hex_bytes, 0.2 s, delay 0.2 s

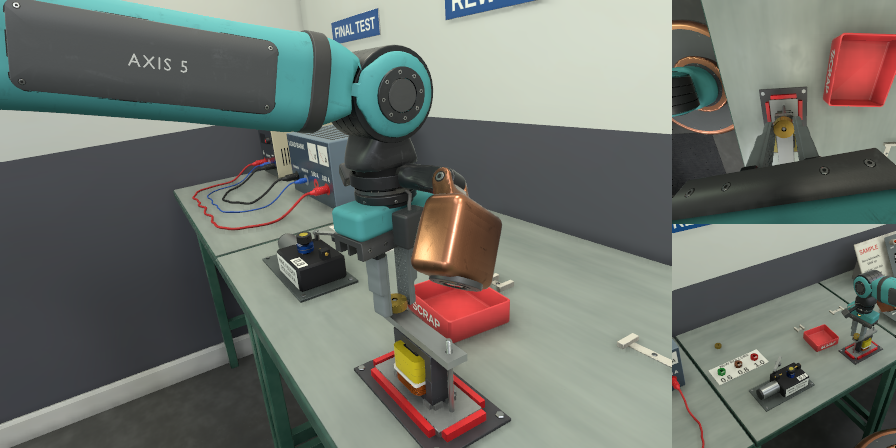R 36 255 431, 0 100 0, 81 0 59, 26. Camera 357, -4 34 94, 99 12 0

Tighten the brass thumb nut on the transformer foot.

8018018088037FED3AFF6
